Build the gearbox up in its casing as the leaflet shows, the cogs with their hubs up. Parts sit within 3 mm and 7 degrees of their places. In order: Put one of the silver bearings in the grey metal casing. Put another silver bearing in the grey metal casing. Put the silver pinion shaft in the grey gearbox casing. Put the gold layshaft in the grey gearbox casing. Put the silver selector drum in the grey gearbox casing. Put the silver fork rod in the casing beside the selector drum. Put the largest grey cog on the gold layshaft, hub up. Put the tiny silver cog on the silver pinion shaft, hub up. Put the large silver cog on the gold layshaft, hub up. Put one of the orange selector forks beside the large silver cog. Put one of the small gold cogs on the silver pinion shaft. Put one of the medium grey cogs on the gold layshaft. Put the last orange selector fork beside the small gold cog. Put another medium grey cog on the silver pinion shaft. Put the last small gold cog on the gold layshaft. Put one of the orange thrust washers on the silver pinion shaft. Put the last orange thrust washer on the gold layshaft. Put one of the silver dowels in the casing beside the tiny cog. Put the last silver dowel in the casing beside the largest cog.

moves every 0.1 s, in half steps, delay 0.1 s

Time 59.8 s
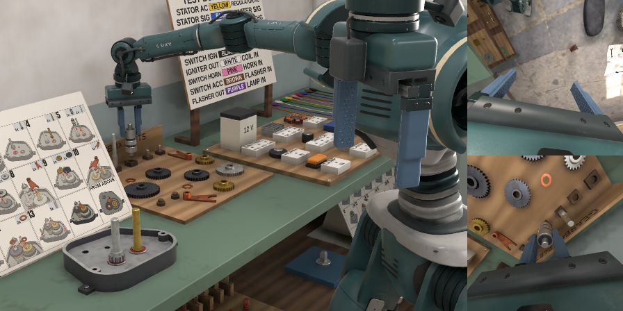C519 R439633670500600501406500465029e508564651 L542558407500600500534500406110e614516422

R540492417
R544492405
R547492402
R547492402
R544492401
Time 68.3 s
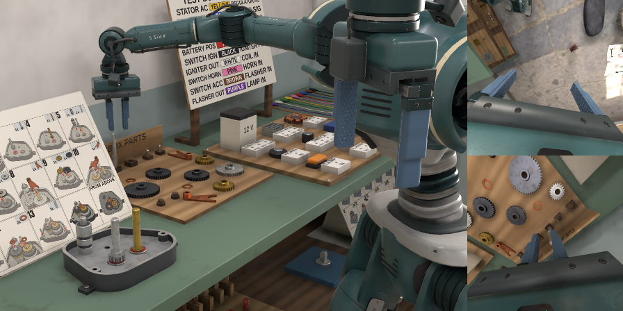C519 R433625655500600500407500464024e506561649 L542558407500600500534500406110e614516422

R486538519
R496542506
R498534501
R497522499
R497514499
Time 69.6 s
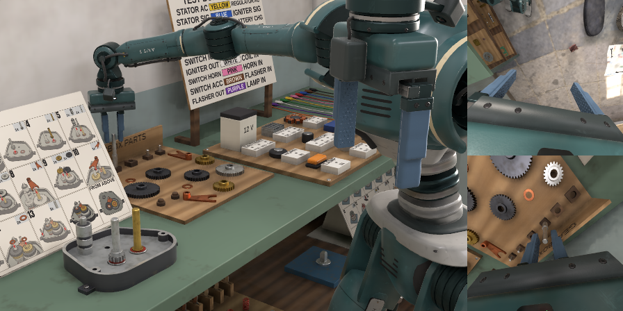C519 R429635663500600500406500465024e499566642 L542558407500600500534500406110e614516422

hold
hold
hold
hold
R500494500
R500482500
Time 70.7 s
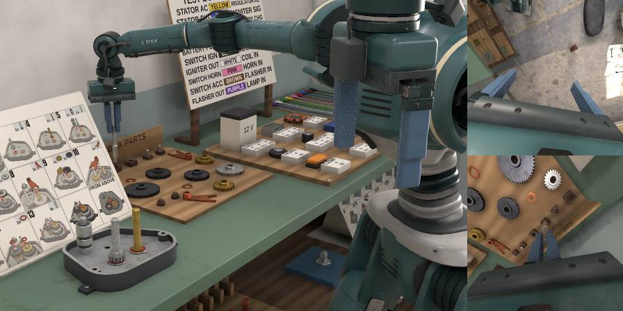C519 R430627660500600501406500465009e503562646 L542558407500600500534500406110e614516422

R535492411
R540492400
R540494400
R541494398
R541494398
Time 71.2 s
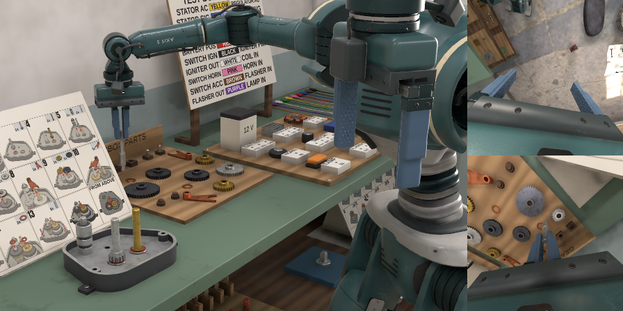C519 R439625636500600501406500465009e511561654 L542558407500600500534500406110e614516422

R541494398e494492496 Le498500501
R538494396
R534494396
R531496393
R522496394
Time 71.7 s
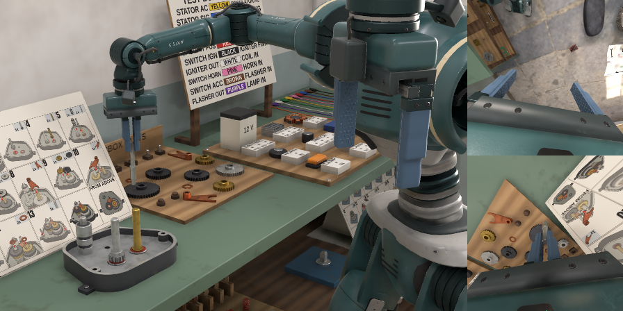C519 R449624608500600501406500465009e509560652 L542558407500600500534500406110e614516422

R514494393
R505494393e447494443
R497496389e445494432
R487496391e446494425
R480496392
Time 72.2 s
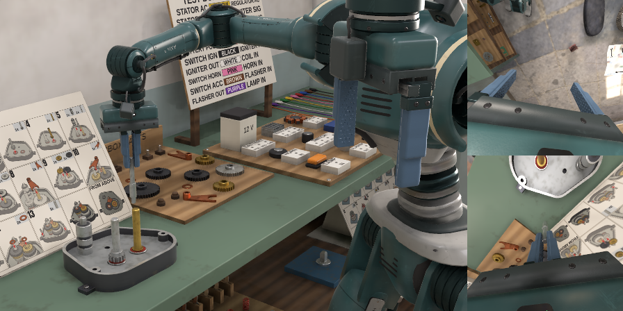C519 R452623582500600501406500465009e496559638 L542558407500600500534500406110e614516422

R475496398
R470498409
R473510427
R480528450
R488534470
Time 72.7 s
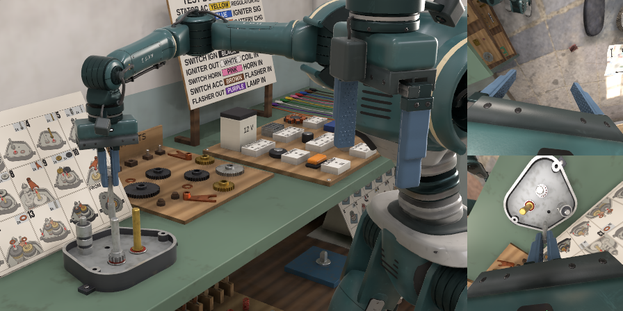C519 R445623553500600501406501465009e484559616 L542558406500600500534500406110e614516422

R495530487
R497522497
R498516501
R500508500
hold
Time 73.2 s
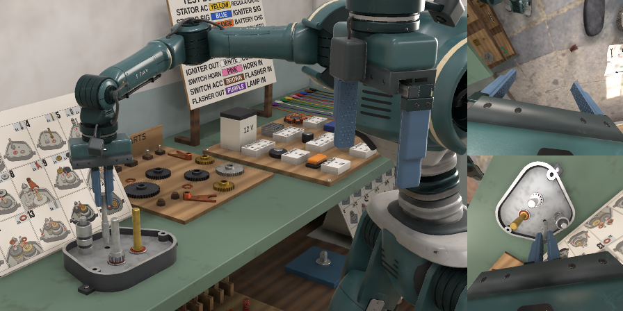C519 R443630549500600501406500465009e483563611 L542558407500600500534500406110e614516422

hold
hold
hold
R500500500
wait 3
R502502499
R502504499
R500506500
R500504500
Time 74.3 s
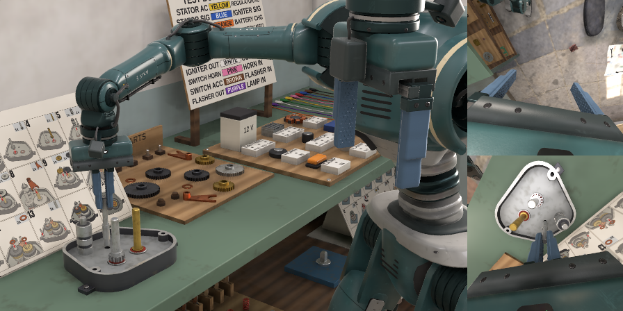C519 R444631549500600501406500465009e483563611 L542558407500600500534500406110e614516422

R500504500
hold
R500504500
hold
R500504500
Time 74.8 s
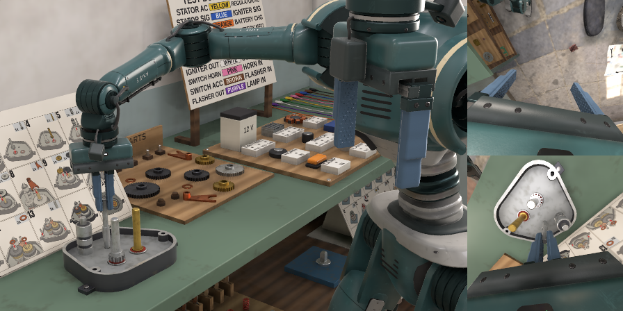C519 R444632549500600501406500465009e483564611 L542558407500600500534500406110e614516422

R500504500
R500506500
R500508500
R500508500
R500508500
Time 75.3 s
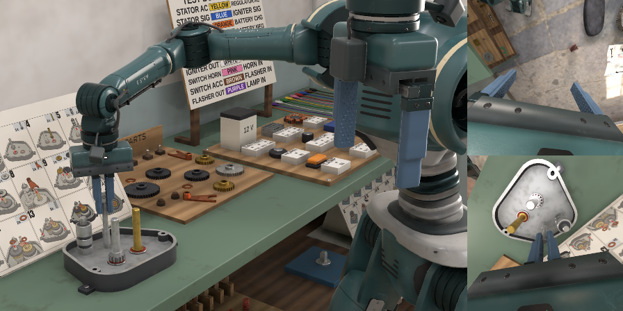C519 R443634549500600501406500465009e483565611 L542558407500600500534500406110e614516422

R500508500
R500506500
R500502500
hold
hold
R500500500500500500510
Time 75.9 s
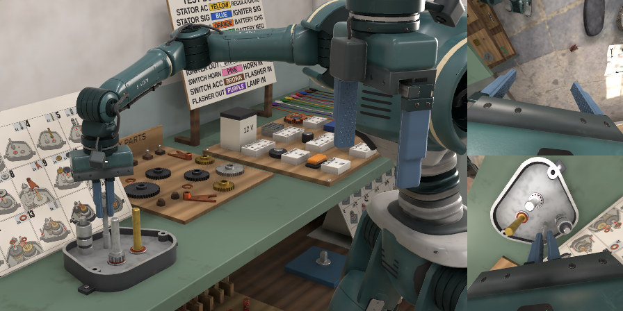C519 R443636549500600501406500465009e483565610 L542558407500600500534500406110e614516422

R500500500500500500509
hold
hold
R500490500
R500474500
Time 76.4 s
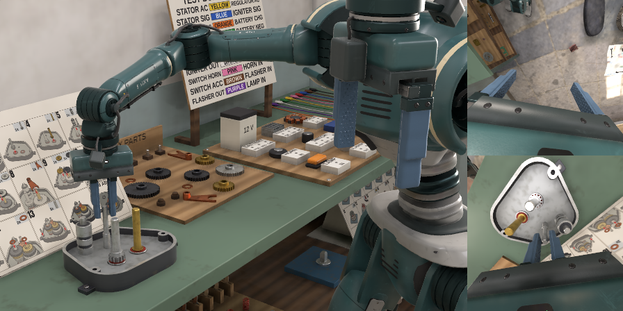C519 R444635549500600501406500465018e483565610 L542558407500600500534500406110e614516422

R502462506
R504458516
R509468533
R515490554
R520506576
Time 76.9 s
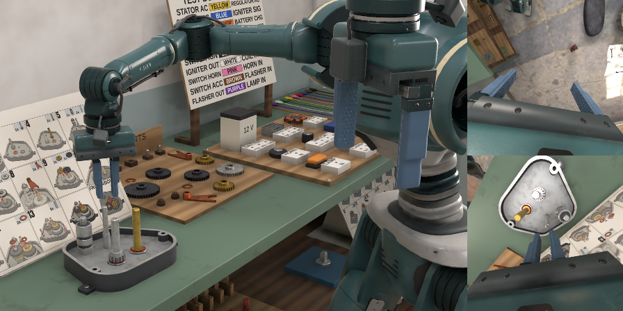C519 R445627554500600501406500465018e484562615 L542558406500600500534500406110e614516422

R523512594e538492584
R525514602500500500521e544494584
R526514604
R525516606
R520518604
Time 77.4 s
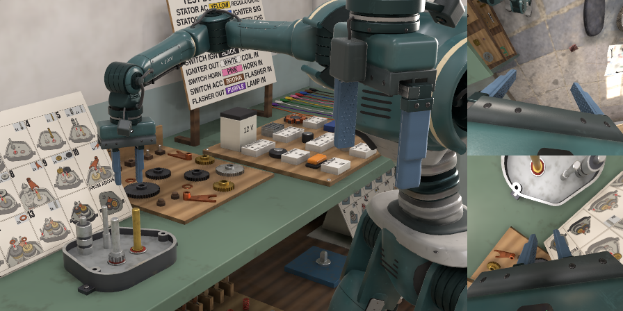C519 R452630580499600500406499465037e495561637 L542558407500600500534500406110e614516422

R514522606
R507526605
R501532605
R493536602
R486540596
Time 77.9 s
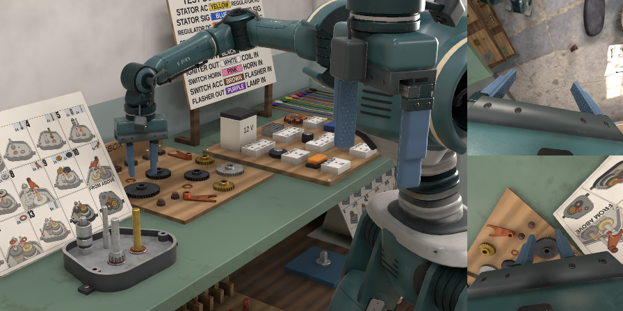C519 R454636606500600500406500465039e510562653 L542558407500600500534500406110e614516422

R483540587
R482538569
R487542548
R493540524
R497532508
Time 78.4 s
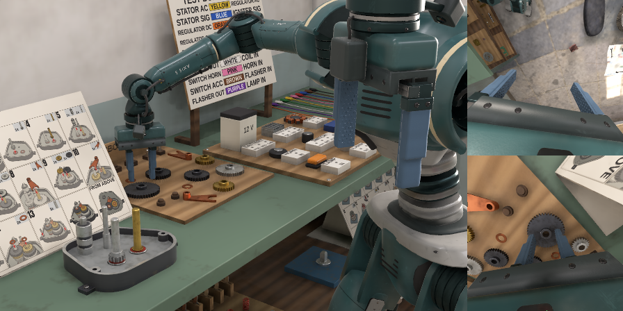C519 R450648628500600500406500465039e514564655 L542558407500600500534500406110e614516422

R498522501
R499514498
R500508500
R500504500
Re497492499
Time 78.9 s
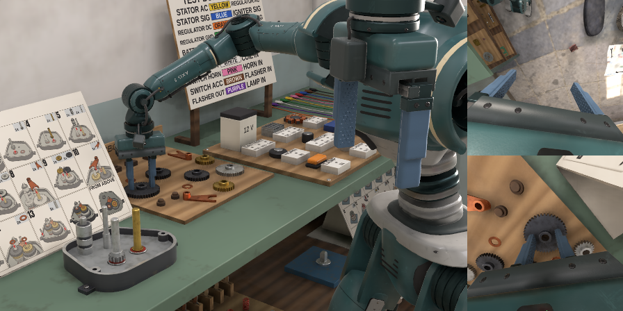C519 R450653628500600500406500465039e512566654 L542558407500600500534500406110e614516422

hold
hold
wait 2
R500500500500500500461
hold
hold
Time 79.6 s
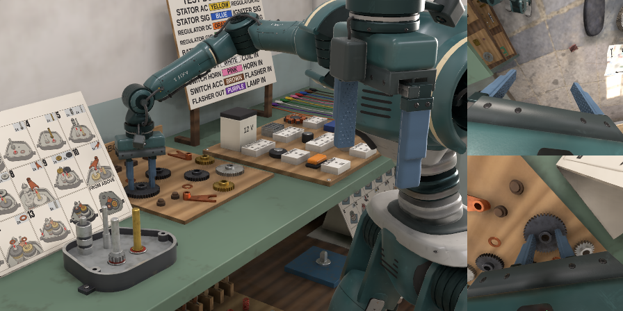C519 R450653628500600500406500465038e512565654 L542558407500600500534500406110e614516422

hold
hold
hold
R502490499
R501474497
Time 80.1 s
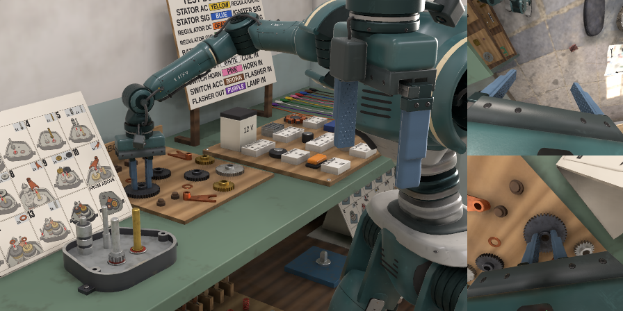C519 R450653628500600501406500465023e512565654 L542558407500600500534500406110e614516422

R505458485
R517452467
R526450447
R532446425
R532448412
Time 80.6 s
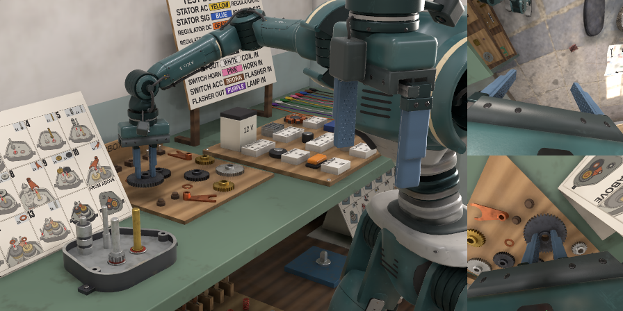C519 R454642619500600501406500465023e515563656 L542558407500600500534500406110e614516422

R531452404
R524456398
R517462396
R510468395e445490453
R506472390
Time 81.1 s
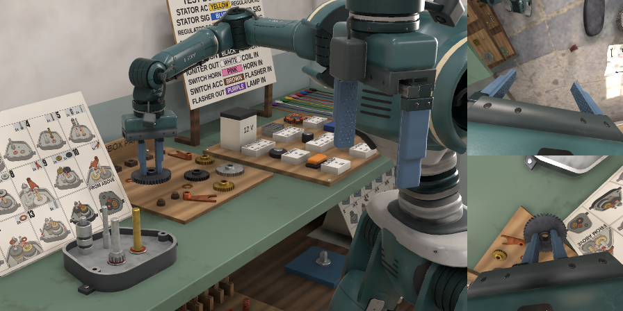C519 R460631596500600501406500465023e508562651 L542558407500600500534500406110e614516422

R499474390
R497478389
R493480391
R493482391
R494484403e457492420
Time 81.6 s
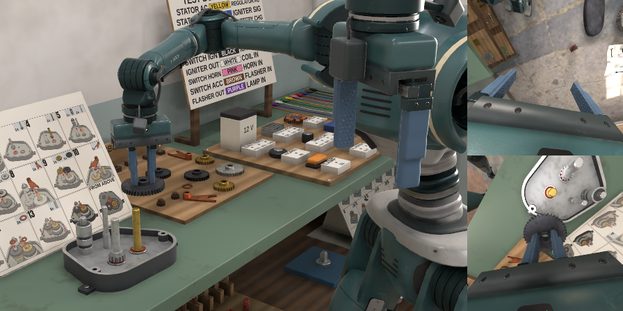C519 R460625563500600501406500465023e492560632 L542558407500600500534500406110e614516422

R496488420e469492433
R497498445e479498452
R498510468e489502472
R499514486
R500512496
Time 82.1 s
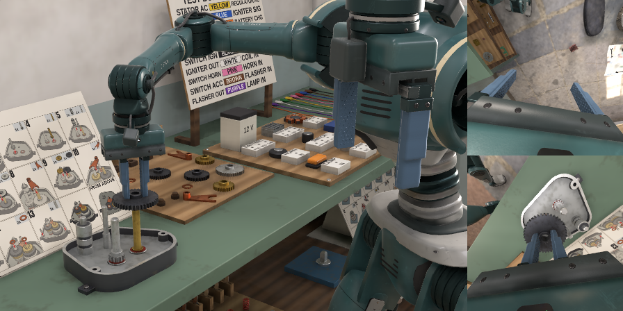C519 R459625547500600501406500465023e485560616 L542558406500600500534500406110e614516422

R502506499
hold
R500498500
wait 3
R500500500500498500500
R500502500501494502500
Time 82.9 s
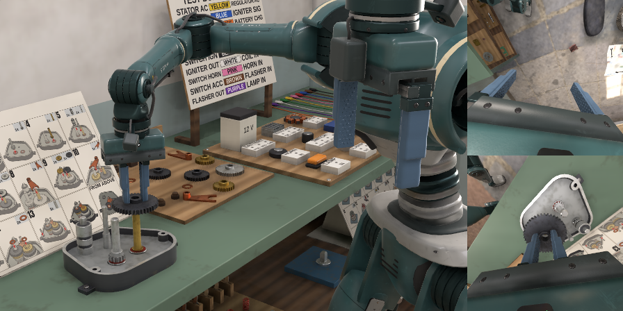C519 R459627546500600501406500465023e484561616 L542558407500600500534500406110e614516422

R500504500501494502500
R502502499500496500500
R500502500
R500502500
R500502500
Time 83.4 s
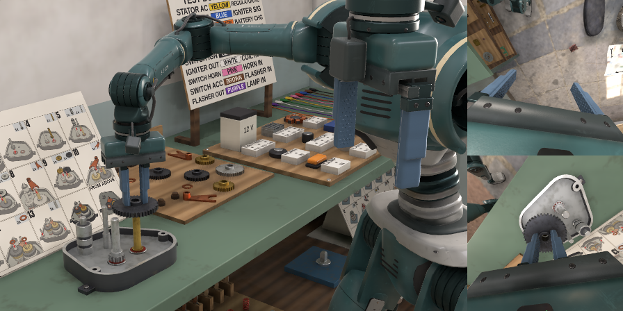C519 R459628546499600501408499462023e484561615 L542558407500600500534500406110e614516422

hold
R500500500
hold
hold
hold
R500510500
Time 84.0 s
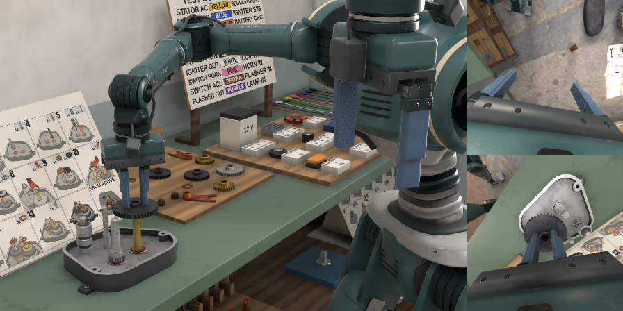C519 R459629546499600501408499462023e484561615 L542558407500600500534500406110e614516422

R500524500
R502536499
R502542499
R500546500
R500544500
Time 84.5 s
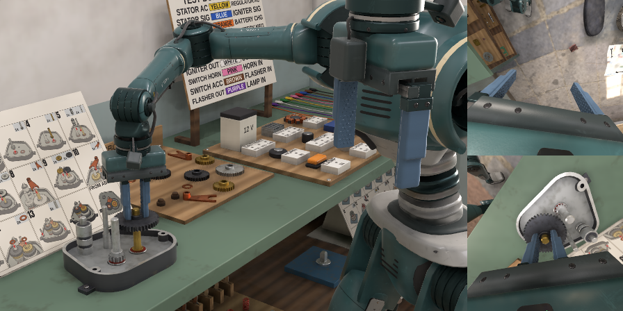C519 R459636546499600501408500462023e484565614 L542558407500600500534500406110e614516422

R502542499
R500538500
R500530500
R500518500
hold
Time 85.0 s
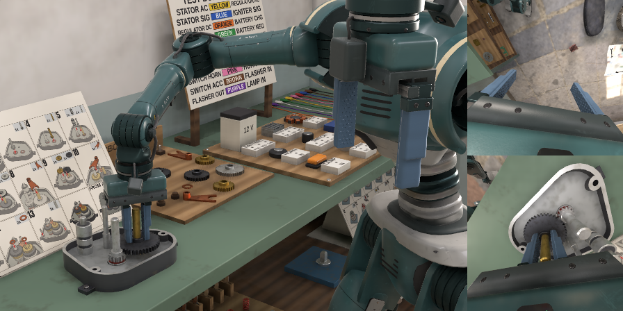C519 R459648546499600501408499462023e484570613 L542558407500600500534500406110e614516422

R500500500
R500498500
hold
R500500500500500500510
hold
hold
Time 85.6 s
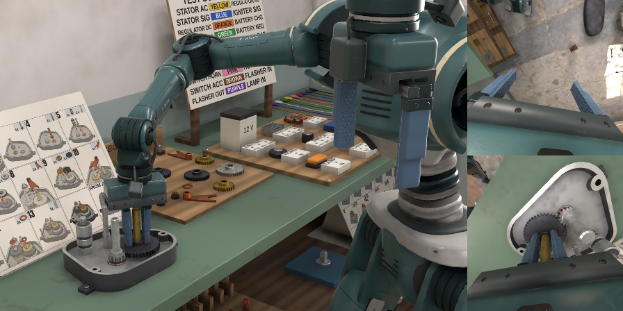C519 R459649546499600501408499462027e484571613 L542558407500600500534500406110e614516422

hold
R503498501
R501482502
R500464500
R500444500
R500434500
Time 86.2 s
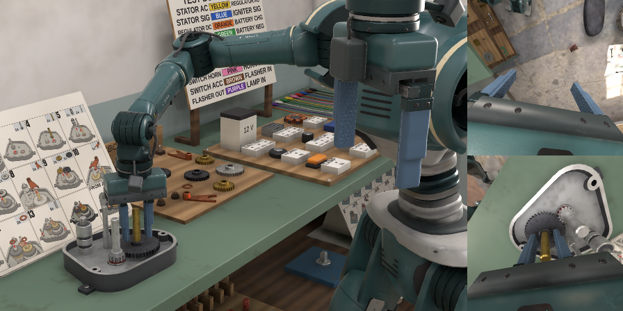C519 R459645547499600501408499462033e484569613 L542558407500600500534500406110e614516422

R498438501500506500500
R498450505500514500500
R498466512500522500500
R499480520500528500500
R500490543500530500500
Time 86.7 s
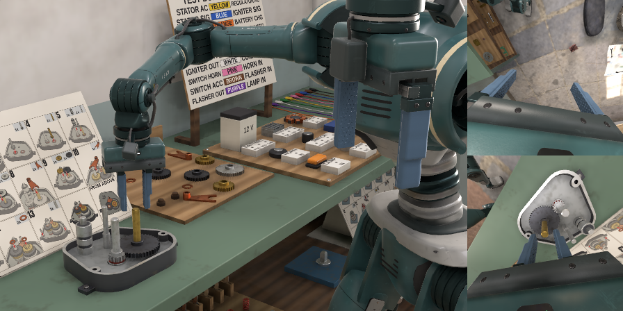C519 R459630548499600501404499471033e485563616 L542558406500600500534500406110e614516422

R503496568500530500506e523488558
R508500590497532499500
R508502602497536499500
R508504607499536498500
R509504608499536498500
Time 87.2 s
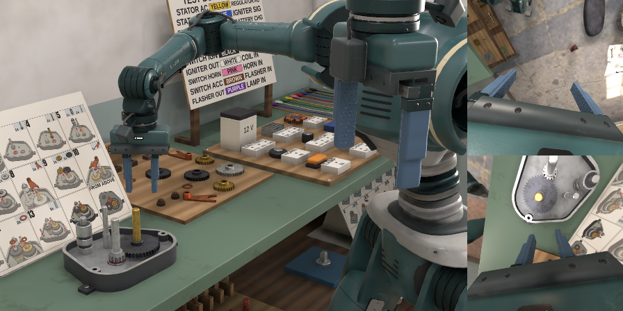C519 R460629567499600499400499501039e493561633 L542558407500600500534500406110e614516422

R509502608498538501500
R507502605498536501500
R508502607499536498500
R506504607499536498500
R501506599498536501500
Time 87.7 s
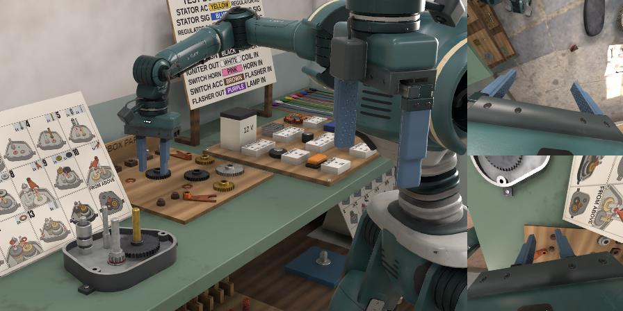C519 R462630596499600498406500535039e511562653 L542558407500600500534500406110e614516422

R493508595498538501500
R483512587500538500500
R475516579500536500500
R465518570499536503500
R457522565499536503500
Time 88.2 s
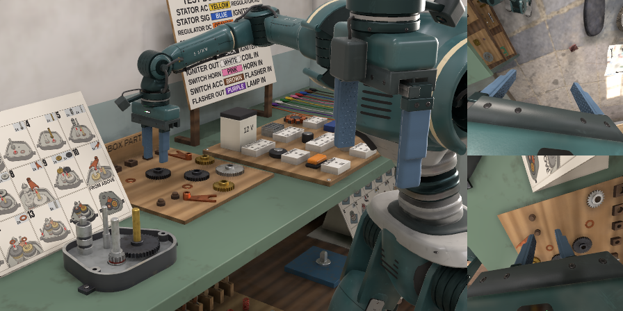C519 R460633621498600497424500565039e523562661 L542558407500600500534500406110e614516422

R447524556498536501500
R438528549500536500500e460502480
R429532539501536502500e447500469
R422534531499536503500e441512459
R423536522499532503500e438518453
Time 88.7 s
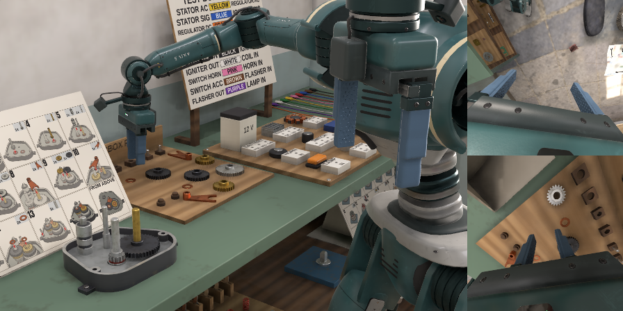C519 R445640636496600497450501587039e515562657 L542558407500600500534500406110e614516422

R429538511501526502500
R444532490
R464532474501500502500
R483526474501494502500
R495522487
